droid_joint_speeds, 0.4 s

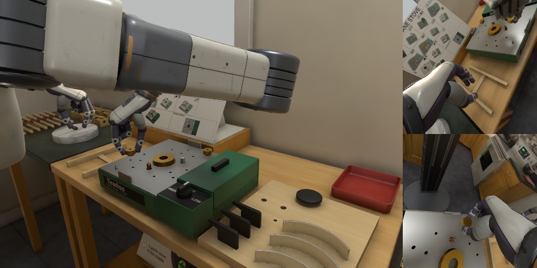R joints 72 36 -82 104 110 -79 -73, 405 -63 912, 0 0 -100, -72 70 0, 10, tips 16 29 124, 16 64 125, 7 45 62, -10 43 56, -22 42 51. L joints 93 66 -106 122 78 -42 10, 473 187 931, 0 0 -100, -64 77 0, 24, tips 15 -27 124, 24 -67 126, 6 -67 125, -10 -41 66, -21 -39 59. Torso joints 691. Base. Camera -119 -509 1186, 85 40 -34, 41 -91 -3

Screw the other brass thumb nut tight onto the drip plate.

[-0.07, -0.29, -0.09, -0.20, -0.10, 0.06, -0.08, 1.00, 0.000, 0.000, 0.000, 0.000, 0.000, 0.000, 0.000, 0.000, 0.000, 0.000, 0.000, 0.000, 0.000, 0.000, 0.000, 0.00, 0.00, 0.00, 0.00, -0.01, 0.00, 0.01, 0.75, 0.000, 0.000, 0.000, 0.000, 0.000, 0.000, 0.000, 0.000, 0.000, 0.000, 0.000, 0.000, 0.000, 0.000, 0.000, 0.001, 0.000, 0.000, 0.000]
